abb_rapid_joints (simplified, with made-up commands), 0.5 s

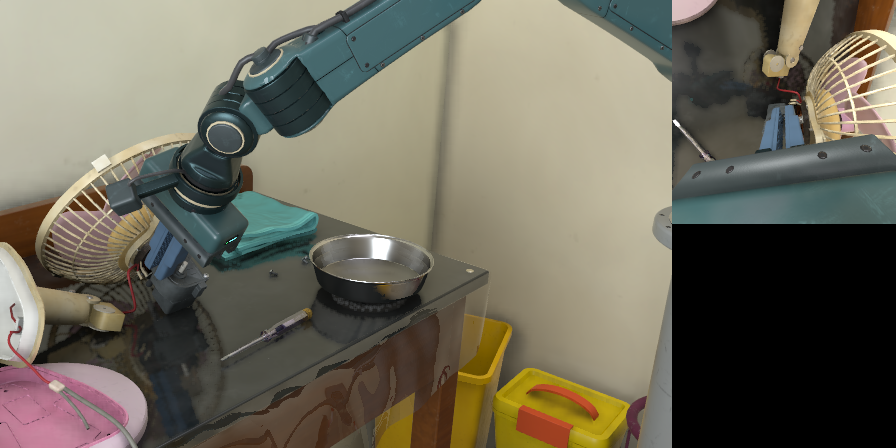R joints -17 59 70 37 30 -60, 648 37 72, 37 -44 -82, 67 -49 56, 6. Camera 536 856 426, -8 -93 -35, -100 7 4
MoveAbsJ [-16.7,58.6,69.9,37.2,30.1,-60.0], v10, fine, tool0;
g_MoveTo 5.9;

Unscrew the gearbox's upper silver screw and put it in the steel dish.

MoveAbsJ [-16.5,58.6,69.5,37.5,30.2,-32.0], v10, fine, tool0;
g_MoveTo 6.9;
